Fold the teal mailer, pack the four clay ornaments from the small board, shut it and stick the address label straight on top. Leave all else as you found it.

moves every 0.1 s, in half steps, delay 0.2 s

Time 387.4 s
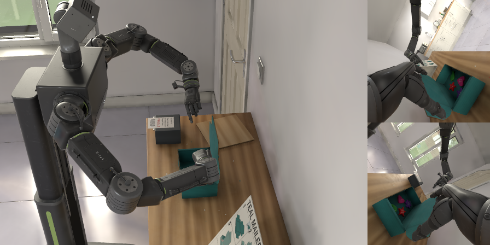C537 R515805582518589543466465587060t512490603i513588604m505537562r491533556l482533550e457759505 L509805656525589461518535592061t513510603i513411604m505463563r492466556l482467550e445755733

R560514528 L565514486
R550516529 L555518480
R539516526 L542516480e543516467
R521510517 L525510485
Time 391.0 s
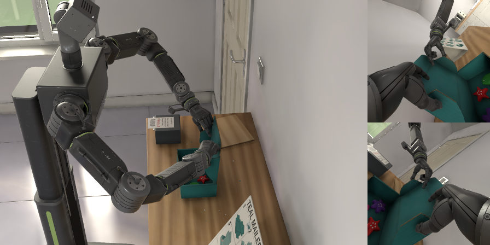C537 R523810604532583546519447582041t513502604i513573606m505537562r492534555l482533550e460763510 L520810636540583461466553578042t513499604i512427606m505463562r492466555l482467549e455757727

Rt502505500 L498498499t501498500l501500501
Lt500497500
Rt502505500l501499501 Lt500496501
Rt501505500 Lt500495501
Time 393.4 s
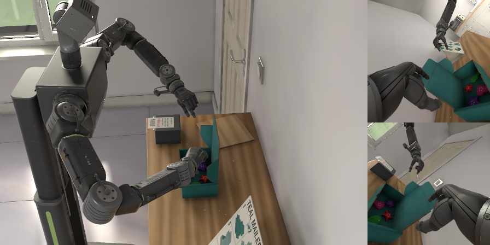C537 R512801584532583545520447582037t513505605i513573606m505537562r492534556l483532551e443758494 L505801654540583461465553577038t513495604i512427606m505463562r492466556l483467550e431750738

R494498500 L493498498
R494498500 L494500500
hold
hold
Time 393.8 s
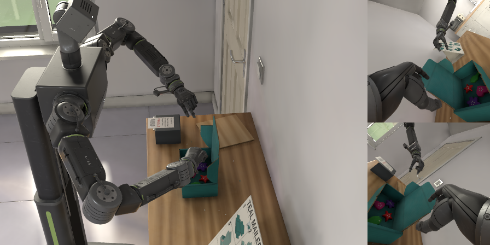C537 R511800584532583546520447582037t513505605i513573606m505537562r492534556l483532551e443757494 L505800654540583461466553577038t513495604i512427606m505463562r492466556l483467550e431750738

hold
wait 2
Lt500503501i501496500m499500507r500501502
Lt500508501i503490500m499493525r499500517l500502508
Lt500512499i504487499m498470539r498483539l499496527
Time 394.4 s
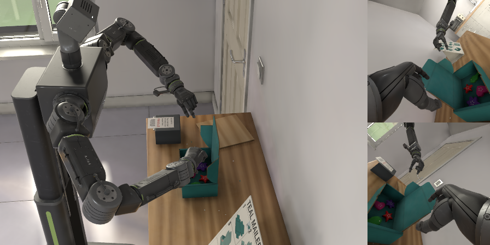C537 R511800584532583546520447582037t513505605i513573606m505537562r492534556l483532551e442757494 L504800654540583461466553577038t513495604i512427606m505463562r492466556l483467550e431750738

Lt500512498i504490498m499449534r497457544l496473539
Li502494498m499454518r498445529l492448529
Li501496499m500476504r500463510l493452511
Lm500490500r501483499l498473497
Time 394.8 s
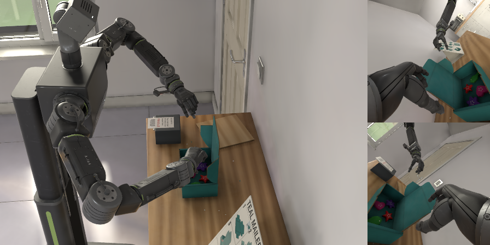C537 R511800584532583546520447582037t513505605i513573606m505537562r492534556l483532551e442757494 L505801654540583461466553577074t513508604i517414605m504428605r490442601l480456585e431750738

Lr500492498l501489495
Ll501494497
hold
Ri500501500
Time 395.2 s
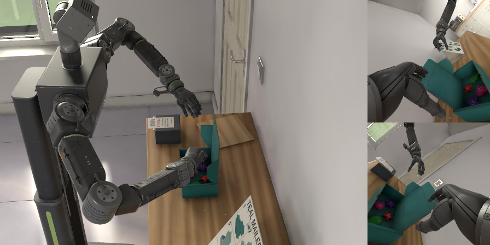C537 R511800584532583546520447582037t513505605i513573606m505537562r492534556l483532551e442757494 L504800654540583461466553577081t513511603i517410604m504411605r490414603l476418589e431750738

Rt500497500i501504500m500500507r500499502
Rt500492500i503510500m499507525r499500517l501497507
Rt500487499i504511500m498531539r498517539l499505528
Rt500487499i504511499m498550535r497546543l496530540
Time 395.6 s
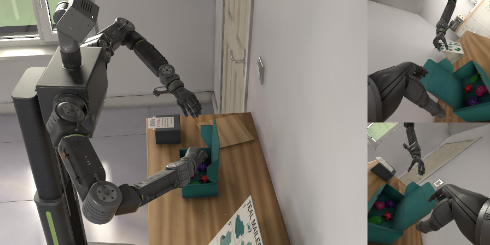C537 R511800584532583546520447582039t513504605i513575606m505536566r492533557l483532551e442757494 L504800654540583461466553577081t513511603i517410604m504411605r489410602l476412586e431750738

Ri503507498m499546518r498555529l493554528
Rm500524503r500535510l493548510
Rm500510499r501516499l497527496
Rr500507498l500509496
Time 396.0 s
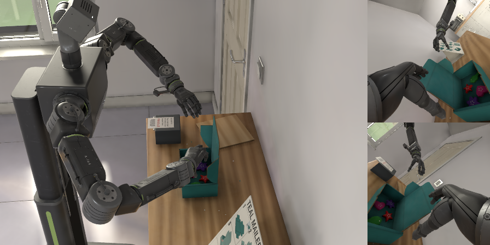C537 R511800584532583546520447582081t512490603i518587605m503584606r489579604l477569592e443757494 L504800654540583461466553577081t513511603i517410604m504411605r489410602l476412586e431750738

Ri500503499l501505497
hold
hold
hold
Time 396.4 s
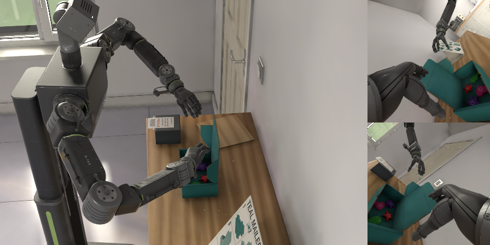C537 R511800584532583546520447582081t512490603i518587605m503589605r489589602l477584588e442757494 L504800654540583461466553577081t513511603i517410604m504411605r489410602l476412586e431750738

hold
hold
R506494521507512496500t500506501i500496501m500495500r500495500l500498501 L512510507488506501500t500493501i500505501m500504499r500505500l500503502e498536492
R514488542515524494500i500495501m500494500r500494500 L529520515473512501500m500505500e491578482
R520484561521532494500i500496500m500494500 L544526523461514501500i500506501m500505500r500505500l500504502e489610468
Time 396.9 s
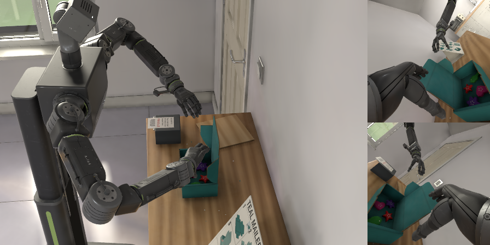C537 R511800584534582546521446582081t513491603i518587605m503589605r489589602l477585587e443757494 L505801654540583460466554577081t513509603i517412604m504411605r489411602l476413586e431751738

R521480567525534493500t500506501i500501499m500499500 L548528528456514500500t500496501m500501501r500503500e493620454
R522476571525536493500t500512502i500499500m500498501r500499500e543512533 L548530528456514500500t500500501m500502500e502618443
R522474569524536491500t500499500i500503498m500499500e547518541 L542530523460512499500t500501500e513606438
R522476569523536491500t500502500i500505498m500498500e547528547 L527522513473508500500e513572452
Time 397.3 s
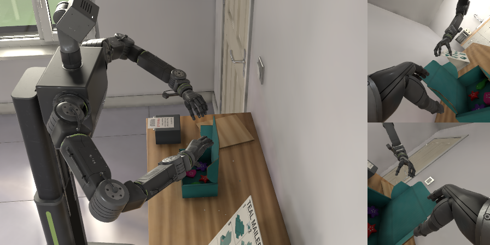C537 R516797596546574549534435568070t513499605i517579607m503584605r489584602l477582589e449759499 L513805658534570437472571564074t513503605i517417605m504415606r489416602l476417588e430771731

R519480567523536491500t500505500i500504499m500497500e545540556 Ll501501500
R519488565524536491500t500512501i500501500m500496500
R518498563524536491500t500495499i500503498m500501500 L498498499500500500500l501500500
R517508560524536491500i500503498 Ll500499500
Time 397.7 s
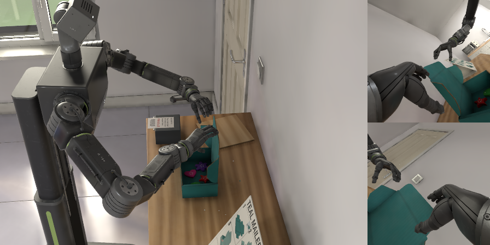C537 R520793607559565547543425550062t513505606i517579607m503580605r489583602l477582589e457765507 L517808659532562428475579556075t513504604i517417605m504417605r489417602l477418588e431780725

R515514552523534493500i500503498
R510510535517524495500i500503498
R503506516t500498500
hold
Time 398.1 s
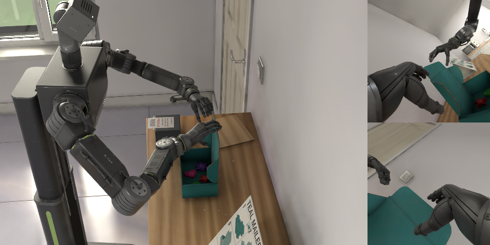C537 R524795617570557542548418530071t512497604i517579607m503582605r489583602l477582589e459777520 L517808659532562428475579556075t513504604i517417605m504417605r489417602l477417588e431780725

hold
hold
hold
hold
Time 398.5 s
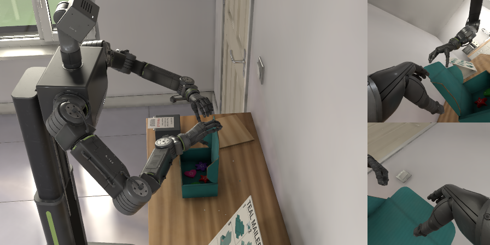C537 R524795617572556542548417528072t512496605i517579607m503582605r489583602l477582589e459778521 L517808659532562428475579556075t513504604i517417605m504417605r489417602l477417588e431780725

R500498500 L499498498
R502498499 L501500498
hold
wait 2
L498498499
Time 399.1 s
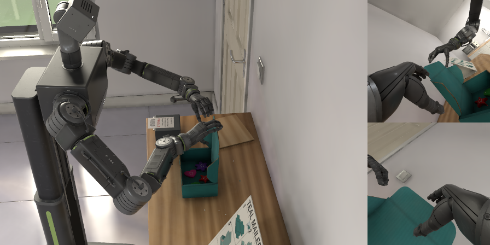C537 R525795617572556542548417528072t512496605i517579607m503582605r489583602l477582589e460778521 L517808659532562428475579556075t513504604i517417605m504417605r489417602l477417588e432780725

hold
R501502498
R512506499
R516512497
R508522498
R482528497
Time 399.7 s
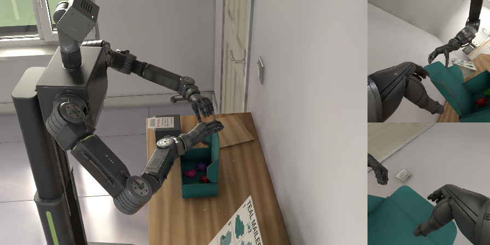C537 R526796618572556542548417528072t512496605i517579607m503583605r489583602l477582589e460778522 L517808659532562428475579556075t513504604i517417605m504417605r489417602l477417588e432780725

R444526493
R416524491i501503498
R406526492i501500498
R410534492
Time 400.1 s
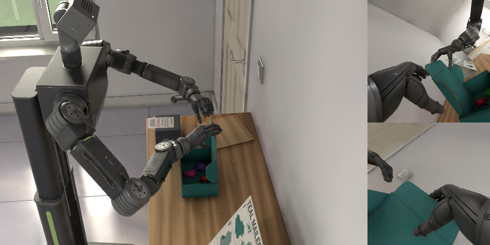C537 R519800617572555542548417528076t512496605i517586605m503583605r489583602l477582589e456781520 L517808659532562428475579556075t513504604i517417605m504417605r489417602l477417588e432780725

R415540493i501496498e463522488
R421544494498500501500i501496499
R430548495497500503500i500495501
R443546498495500510500
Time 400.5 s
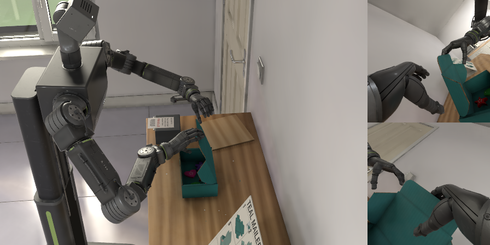C537 R505806616572556542548417528076t512496605i518586603m503583605r489583602l477584588e449785518 L517808659532562428475579556075t513504604i517417605m504417605r489417602l477417588e432780725

R456538504489500520500i500494502l499499501
R465530508485500527500i500493503
R473528506482498532500i501491503
R482530503482498532500i501491503m501496501
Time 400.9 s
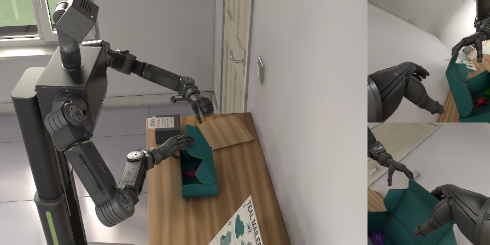C537 R496813616567564538555423532078t512496605i517587603m502586605r489583602l477583589e446788517 L517808659532562428475579556075t513504604i517417605m504417605r489417602l477417588e432780725

R492530500482498530500i501491503m501495501
R500528500483500528500i500492502m501494501
R506524500484500525500
R498516499489500520500i499500500m502491501r501498501
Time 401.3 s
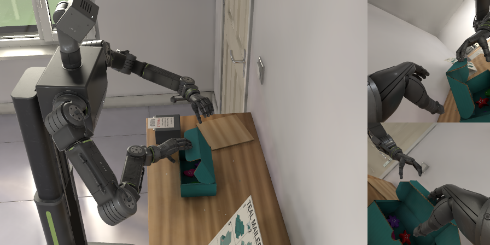C537 R494817616555577532567437539075t512496605i518579606m503588605r489585602l476583589e449786518 L517808659532562428475579556075t513504604i517417605m504417605r489417602l477417588e432780725

R475498493493500512500i500505499m501492501
R450480485496500507500m500495500r500495502
R434462473i500504499r500498501
R437460470m499502500
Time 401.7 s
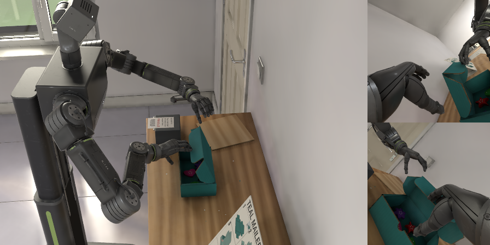C537 R491818615548583528572444542071t512496605i518581606m504579606r490584602l476583589e450785517 L517808659532562428475579556075t513504604i517417605m504417605r489417602l477417588e432780725

R458472479m499504500r500500499
Rm500504500r500501499
hold
Rm500501500
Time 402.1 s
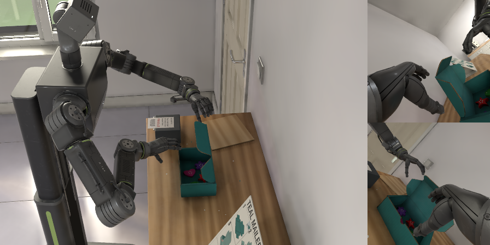C537 R483813611547584527572445542073t512496605i518583605m503581606r490582602l476583589e447783513 L517808659532562428475579556075t513504604i517417605m504417605r489417602l477417588e432780725

hold
R507490490502494499500 L497498490
R528470475507484496500 L499498475e502516487
R552448458510474493500 L505498459e505528476
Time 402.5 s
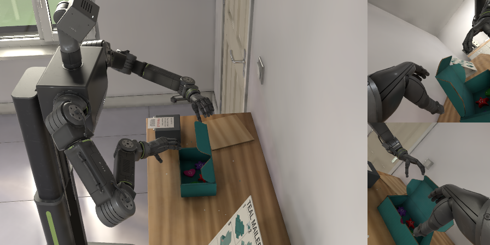C537 R484813611547584527572446543074t512496605i518583605m503582606r490583602l476583589e447783513 L517808659532562428475579556075t513504604i517417605m504417605r489417602l477417588e432780725

R570436447512466490500 L513498452e511536468
R578438440514462490500 L514498456e515530471
R581452441515460487500 L511498474
R578472446515460487500
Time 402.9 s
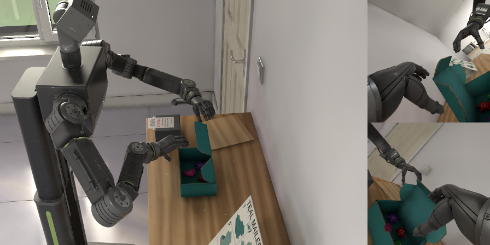C537 R495803604545579541561439551074t512496605i518583605m503582606r490583602l476583589e446768501 L519808652532562428475579556075t513504604i517417605m504417605r489417602l477417588e433785720

R576492453516460489500
R574510454512460490500
R569526451512460490500
R562536449512462490500
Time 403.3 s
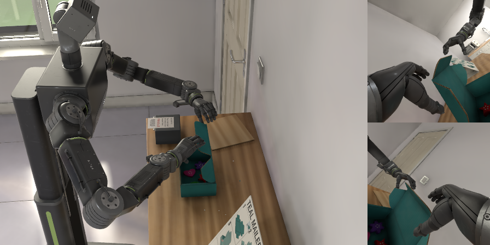C537 R509800596538572559542430558074t512496605i518583605m503582606r490583602l476583589e440770498 L520808651532562428475579556075t513504604i517417605m504417605r489417602l477417588e434786720

R555538451514462490500
R549532469516466489500
R546526501512472492500
R538516522509480493500
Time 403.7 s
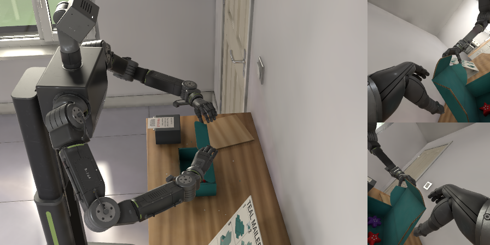C537 R519806589526565571524424560074t512496605i518583605m503582606r490583602l476583589e439785510 L520808651532562428475579556075t513504604i517417605m504417605r489417602l477417588e434786720

R521508523
hold
R499498502
R498496499500500500500 L495498497
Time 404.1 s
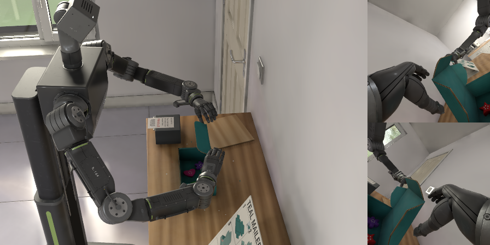C537 R524809592521561576517421559074t512496605i518583605m503582606r490583602l476583589e446788517 L520808651532562428475579556075t513504604i517417605m504417605r489417602l477417588e434786720

hold
hold
R487500514 L491500484e495512491
R477502528 L483502470e489520484
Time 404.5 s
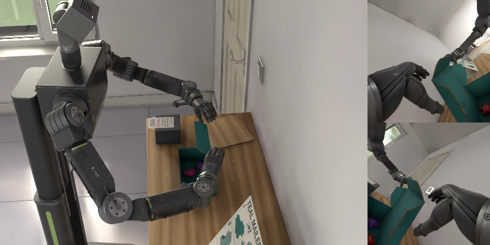C537 R524808592521561576517421559074t512496605i518583605m503582606r490583602l476583589e446788517 L520808651532562428475579556075t513504604i517417605m504417605r489417602l477417588e434786720

R472502533 L477502463e487522483
R475502528 L478502467e492514488
R479502523 L483500471
R483502521 L488500474t500499500
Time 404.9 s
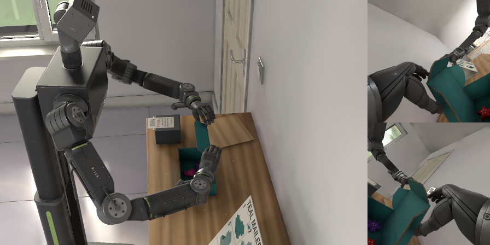C537 R521809597521562576517421559074t512496604i518583605m503582606r490583602l476583589e444789517 L517809645532562428475579556075t513505604i517417605m504417605r489417602l477417588e432789717

R488502522498500501500 L491502476502500499500
R488502524t501501500 L491502476502500501500
R490502522496500501500 L491502477504500501500t500498501
R489504520494500502500 L490504480505500503500
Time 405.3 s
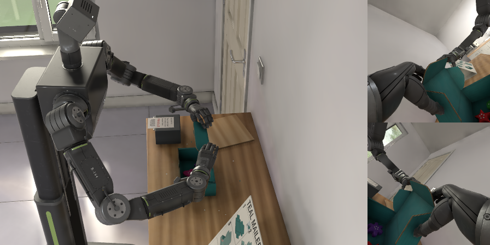C537 R518809600521562575517422560075t512495604i518583605m503582606r490583602l476583589e444790518 L516809641532563429475578557076t512505604i517417605m504417605r489417602l477417588e431790717

R484510515490500503500t502502501 L485510484509500504500t501497501
R478516510487500504500 L482518487512500505500
R477522507483500505500 L478522488516502506500t502497501
R477524507481500506500t503503501 L478524490519500509500
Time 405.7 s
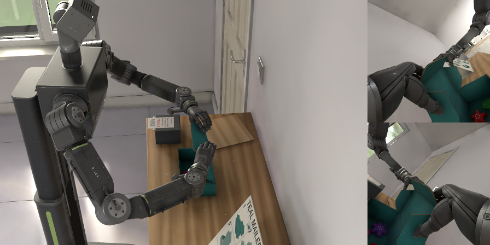C537 R516811603520567572518426564076t512494604i518583605m503582606r490583602l476583589e444789517 L514811638531567432473574561075t511505604i517417605m504417605r489417602l477417588e432788718

R477528509477500507500t503504501 L480528487524500512500i501501500
R480532510473500508500 L482532488527500513500t502497500
R482534509472504510500 L483534490529496513500t502498500r500502500
R485536504471508508500 L483536492526492511500t501494501i500504501m500502500r500506500l500505502e542448523
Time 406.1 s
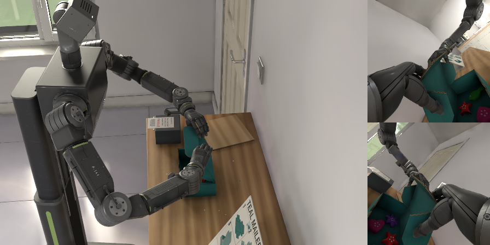C537 R512816604518577562521436574075t513495605i517583605m503582606r490583602l476583589e446785514 L510816637526577442469564570075t512504605i517416605m504417605r489417602l477417588e435783722

R486534502475510507500t501503500 L486536494524490510500t500493501i500506501e540452518
R487534499481510506500 L487536498519490509500t500496501i500505501e536460510
R491534496487512506500 L490534501512490507500m500501500r500502500l500502501e528472504
R493532496491512505500 L491532505509490504500t500501500e521480502
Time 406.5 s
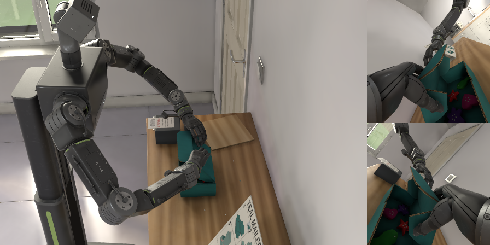C537 R510823604517586548528449582073t513497605i517583605m503582606r490583602l476583589e450778511 L508823636523586455461550577070t512501605i517418605m504419605r489422602l477421590e442774725

R492524494490508503500e519474494 L491524507510492505500i500502500e518482503
R491516490487502504500t500501500 L488518510512496507500t500501500e516480504
R489510491485500506500 L488512508513500509500
R486510494483500507500 L487512504515500508500t501500500
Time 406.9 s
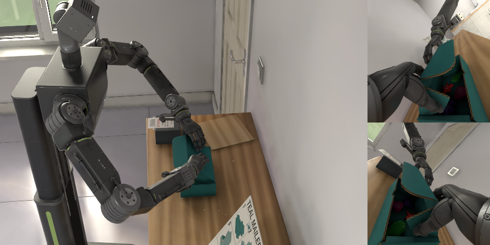C537 R509828603517589541533455583073t513497604i518583605m503582606r490583602l476583589e453774510 L507828637522590462455544578072t512503605i517417605m504419605r489423602l477422591e445771726

R485512498483500507500 L485512500515500508500i501503501
R487508498485500506500i500498501e529466506 L487510499515500508500
R496496495t500499501i500497501e511484501 L497498503t501500500
R510480491498500501500t499498500 L510480507502500501500
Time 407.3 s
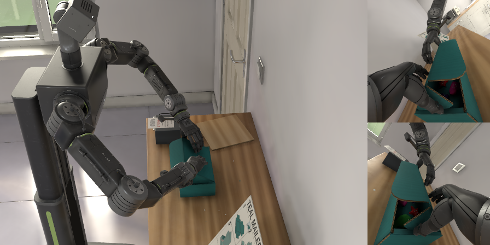C537 R507830602513594533535465587073t513498604i517585605m503582606r490583602l476583589e459766511 L505830638517593469453536581074t512503605i517415605m504419605r489423602l477423591e444771726

R527464486505500496500i500496501 L526464518497500497500i500502501m500498500r500494500l500494498
R541456476507500496500i500498500 L537456529494500495500
R555452453 L548454553494500495500
R558456435504500499500i500501500 L552456572i500501500r500498500
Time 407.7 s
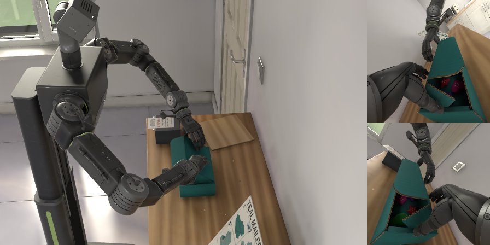C537 R511826600514593533535464586073t512496605i517581606m503582606r490583602l476583589e458765509 L508826641517593469454536581074t513503605i518417605m504418605r489419602l477420590e446768727

R543468446i500502500 L537468558
R520484469 L517484530
hold
hold
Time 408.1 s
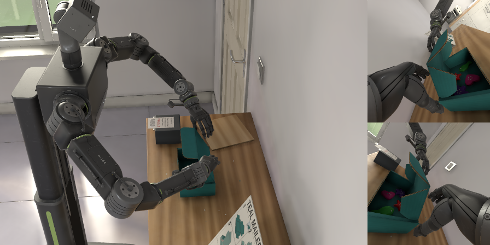C537 R519820591514593535535462586074t512496604i517583606m503582606r490583602l476583589e455767507 L515820651519593468454537581074t513503605i518418605m504417605r489417602l477419589e445763730

L498498501
hold
R497494503 L501498496500502500500t500504500i500497500m500497500r500497500l499496498
R492470515497508503500 L515502481506510505500t500507498i500494499m500493500r500494500l499494497
R488442531493516506500 L531506464510520507500i500494499r500494500
R483420542490522507500 L541508453515528510500t500503499r500496500l500496498
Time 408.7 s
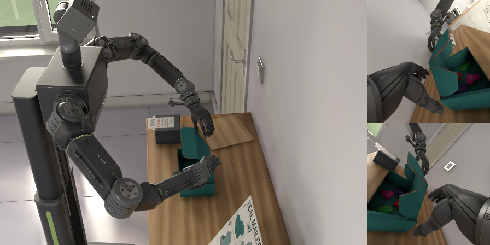C537 R519819592514593534536463586074t512496604i517583606m503582606r490583602l476583589e456765507 L516820650518593468455537582081t512507604i518414605m504414605r489414602l477416588e446764729

R478410548488524510500 L544508450516532512500r500498500
R474416553489528512500 L545508447516532512500
R472432556487532512500 L547508445517534514500
R472454556486536510500 L546508443518534512500
